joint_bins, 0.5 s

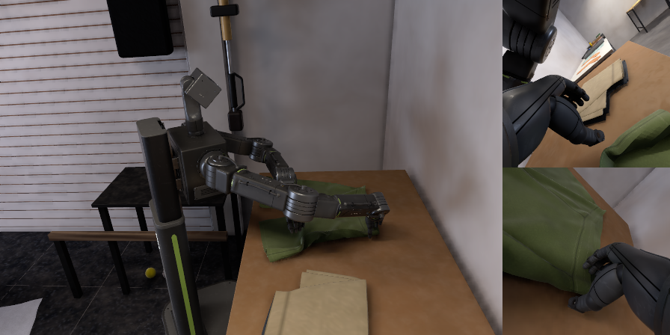R joints 81 62 -100 68 130 -49 -66, 570 -380 21, 2 3 -100, 61 79 3, 50, tips 13 8 105, 18 71 106, 3 71 105, -10 71 103, -23 73 92. L joints 71 -16 -91 86 77 -31 -7, 262 -350 112, -10 -42 -90, 23 87 -43, 52, tips 12 -7 104, 17 -72 105, 3 -72 105, -11 -72 102, -23 -74 92. Torso joints 627. Base. Camera -218 -1356 888, 30 85 -43, 93 -37 -8

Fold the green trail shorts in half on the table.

128 128 128 128 128 128 128 160 128 128 128 128 128 128 128 128 128 128 128 128 128 128 128 152 141 132 164 134 92 150 189 128 130 128 128 126 128 128 125 128 128 126 128 128 125 127 128 128 128 128
